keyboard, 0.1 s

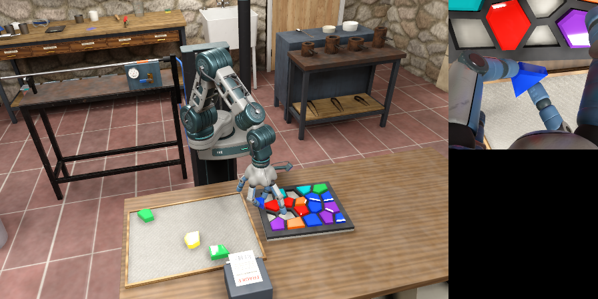R 87 846 948, 0 100 0, -65 0 -76, 23, tips 0 -20 156, 97 0 156, 0 21 156, -97 0 156. Base. Camera 1729, -3 55 83, 100 5 0

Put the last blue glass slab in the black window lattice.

> d7 f1 s4 e7 x15
